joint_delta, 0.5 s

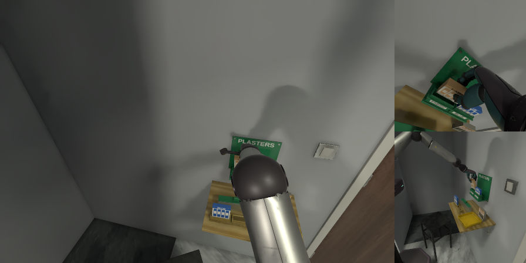R joints -34 54 -26 74 22 5 1, 752 210 1143, 26 0 -97, 96 10 26, 15, tips 16 31 124, 24 61 125, 6 61 125, -10 43 56, -22 42 51. Torso joints 883. Base. Camera 26 186 1787, 77 28 -57, 34 -94 0

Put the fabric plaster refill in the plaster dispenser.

R506508510501505495504485t502514496i499492497m500495498r500499501l500500500 B500500500
